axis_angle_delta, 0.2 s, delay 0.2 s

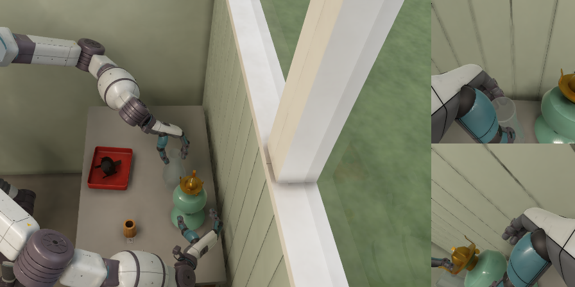R 834 -218 915, -21 95 -21, 98 22 -2, 96, tips 22 0 153, 30 116 155, 6 116 154. L 754 41 930, 18 -38 -91, -90 -44 0, 47, tips 22 -22 153, 29 -90 155, 5 -89 154. Base. Camera 716 -1026 2292, 11 64 -76, 99 -5 10

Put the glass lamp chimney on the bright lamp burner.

right position: 0.0 0.0 0.0; gripper: 9.6; thumb: 0.0 0.0 0.0; index: 0.0 0.0 0.0; middle: 0.0 0.0 0.0
left position: 0.1 -0.2 8.5; rotation: -0.65 -0.76 0.01 0.1; gripper: 3.2; thumb: 0.1 -1.5 -0.2; index: 0.0 1.0 -0.2; middle: 0.0 0.5 -0.1
base: 0.0 0.0 0.0
